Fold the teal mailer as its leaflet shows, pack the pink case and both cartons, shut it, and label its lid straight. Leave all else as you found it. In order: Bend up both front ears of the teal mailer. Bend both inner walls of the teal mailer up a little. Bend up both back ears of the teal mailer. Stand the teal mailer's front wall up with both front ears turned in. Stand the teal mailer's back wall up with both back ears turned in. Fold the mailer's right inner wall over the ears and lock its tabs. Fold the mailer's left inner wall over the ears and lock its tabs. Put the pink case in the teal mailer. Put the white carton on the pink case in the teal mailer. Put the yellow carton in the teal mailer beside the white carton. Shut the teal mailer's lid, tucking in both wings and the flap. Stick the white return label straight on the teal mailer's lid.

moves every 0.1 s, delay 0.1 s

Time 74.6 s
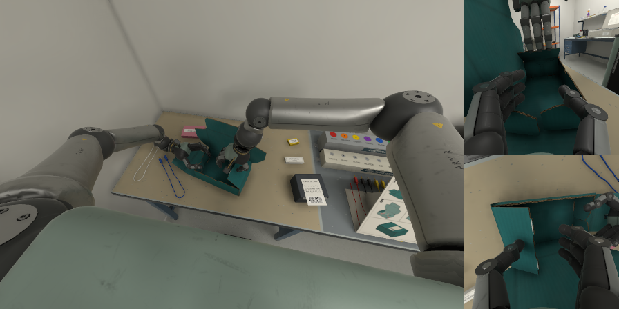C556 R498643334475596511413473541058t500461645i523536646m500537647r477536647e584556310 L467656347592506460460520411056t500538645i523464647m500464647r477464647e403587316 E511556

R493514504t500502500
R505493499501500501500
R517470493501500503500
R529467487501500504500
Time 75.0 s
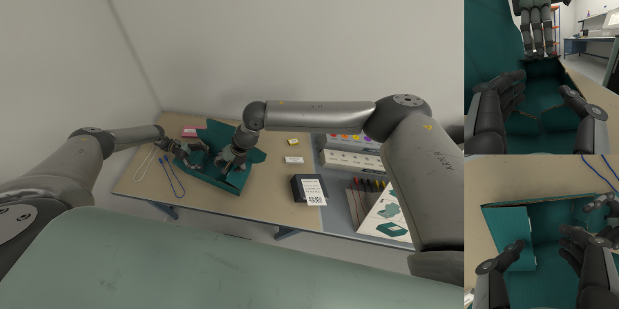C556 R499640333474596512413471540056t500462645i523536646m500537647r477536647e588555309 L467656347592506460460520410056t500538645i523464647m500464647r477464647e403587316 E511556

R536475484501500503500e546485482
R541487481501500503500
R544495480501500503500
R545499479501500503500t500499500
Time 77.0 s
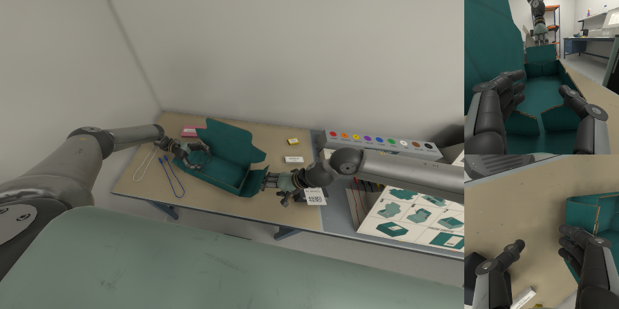C556 R541657313462591517418458539057t500462645i523536646m500537646r477536647e632567271 L466655347592506460460520411056t500538645i523464647m500464647r477464647e402587317 E511556

R476484513500500498500e483493528
R468478516499500496500e472487541 Lt500505500
R460480519497500494500e459486550
R455487521496500492500e448488553
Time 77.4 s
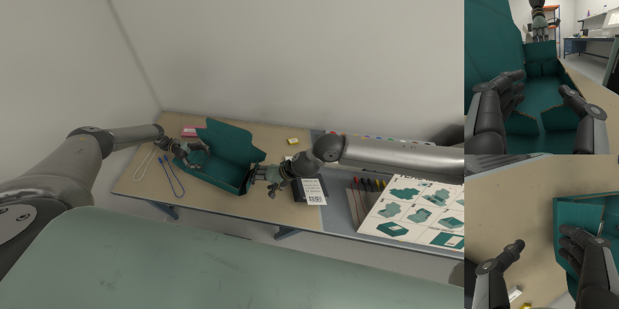C556 R528649320466593516416463539057t500462645i523536646m500536646r477536647e620562288 L466655347591506460460520411056t500538645i523464647m500464647r477463647e402587317 E511556

R456498521496500491500e439492549
R460508519495500490500
R472516513494500488500
R484519507494500486500 Lt500505499
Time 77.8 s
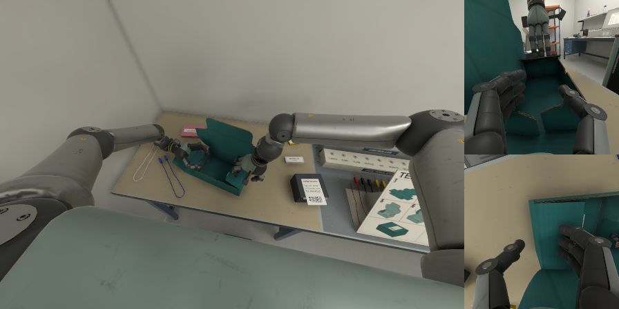C556 R513651327481598508411480542056t500462645i523536646m500536646r477534646e594561306 L467655347592506460460520411056t500538645i523464647m500464647r477463647e402587316 E511556

R493520503494500485500r500503500
R498519501494500486500r500503501e456495513
R500512500496500491500
R501504501 Lt500506500r500501500
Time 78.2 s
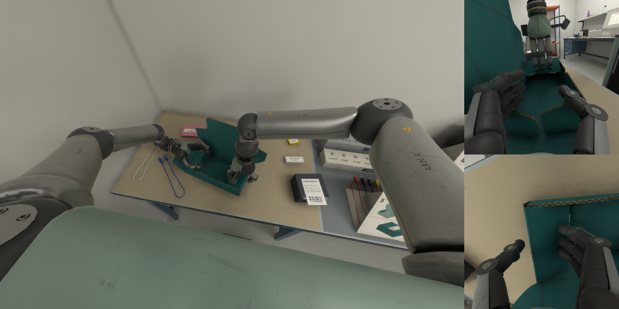C556 R511658327500600500410500543057t500462645i523536646m500536646r477537647e577559311 L467655347592506460460519411055t500537644i523464647m500464647r477463647e403587316 E511556

Rr500499500 Lr500501500
hold
hold
Ri500499500
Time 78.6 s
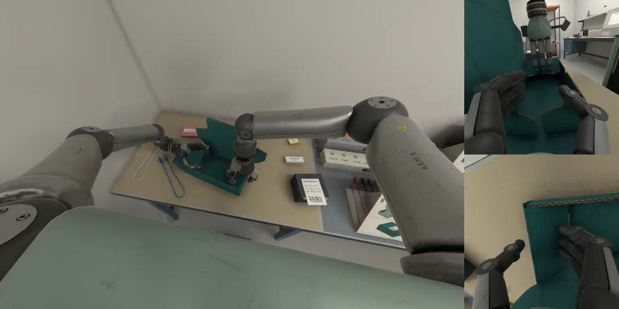C556 R512658327500600500410500543057t500462645i523537646m500537646r477538647e576559311 L466655347592506460460519411056t500537644i523464647m500464647r477463647e402587316 E511556

R500501500t500502500i500500501r500499499 Lt500507501r500501500
R500504500502500499500t500505500i500500501
R499507499505500497500i500501500e491496502
R499509497507500496500t500505500i500500499r500501500e487493503 Lr500501500
R499508496508500496500t500505500e486494503
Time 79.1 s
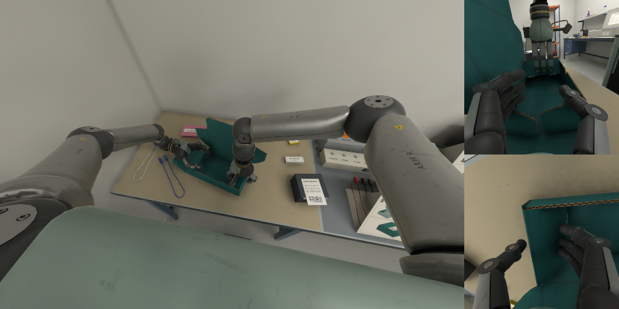C556 R511661327503600507410500543053t500466645i523538647m500537646r477537646e573558312 L466655347592506460460519411057t500539645i523464647m500464647r477464647e402586316 E511556

R500508496508500496500t500505500 Le510510501
R501507497508500496500t500505500
R502508496508500496500t500505500i500500501
R502507495508500496500t500505500 Lt500505500
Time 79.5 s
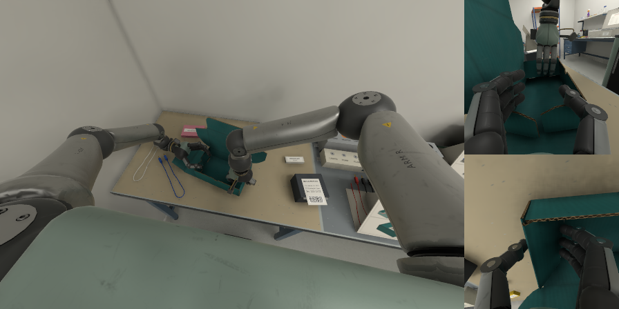C556 R512664325509598519410500543048t500471645i523538646m500537646r477537646e568558313 L466655347592506460460519411057t500539645i523464647m500464647r477464647e403586317 E511556

R502505496508500497500t500505500
R502504497507499499500t500505500i500499500
R503504497505498502500t500505500i500499500 Lr500501500
R504504498504498504500t500505500i500499500 Lt500505499
